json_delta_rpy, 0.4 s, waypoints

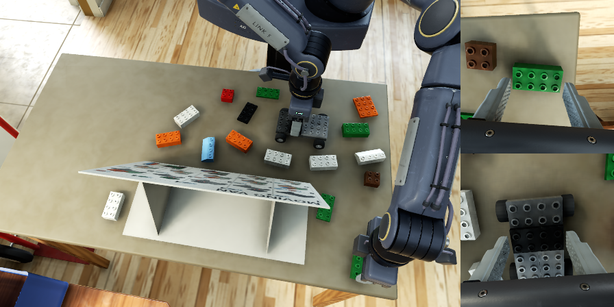R 365 128 53, 0 0 -100, -99 -12 0, 67. L 656 345 47, 0 0 -100, 100 4 0, 62. Base. Camera 853 164 773, -42 -20 -88, -34 94 -5

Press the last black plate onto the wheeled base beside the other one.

{"right": {"position": {"x": -2.3, "y": -24.1, "z": 18.7}, "rotation": {"roll": -0.1, "pitch": 0.1, "yaw": -2.9}, "grip": 0.56}, "left": {"position": {"x": 0.0, "y": 0.0, "z": -0.1}}, "base": {"forward": -0.1, "left": 0.0, "turn_left": 0.0}}
